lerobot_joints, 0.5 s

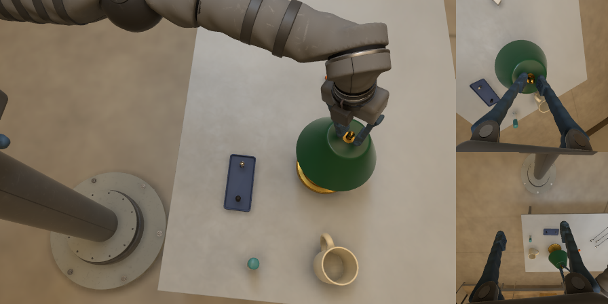R joints 131 31 -80 108 -96 135 -155, 327 -94 521, 0 0 -100, -19 98 0, 124. L joints 99 4 -120 22 -87 84 50, 805 168 238, 29 -3 -96, 82 -52 26, 21. Camera 601 -130 874, -6 33 -94, 99 13 -1
{"right_j1.pos": 130.9, "right_j2.pos": 31.3, "right_j3.pos": -79.6, "right_j4.pos": 107.5, "right_j5.pos": -95.5, "right_j6.pos": 134.9, "right_j7.pos": -154.7, "right_grip.pos": 100, "left_j1.pos": 98.6, "left_j2.pos": 3.8, "left_j3.pos": -119.7, "left_j4.pos": 22.1, "left_j5.pos": -86.9, "left_j6.pos": 84.2, "left_j7.pos": 50.2, "left_grip.pos": 17}

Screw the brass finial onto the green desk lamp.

{"right_j1.pos": 130.9, "right_j2.pos": 31.3, "right_j3.pos": -79.6, "right_j4.pos": 107.5, "right_j5.pos": -95.5, "right_j6.pos": 134.9, "right_j7.pos": -154.7, "right_grip.pos": 100, "left_j1.pos": 98.9, "left_j2.pos": 4.1, "left_j3.pos": -119.8, "left_j4.pos": 23.2, "left_j5.pos": -87.3, "left_j6.pos": 84.0, "left_j7.pos": 99.9, "left_grip.pos": 17}
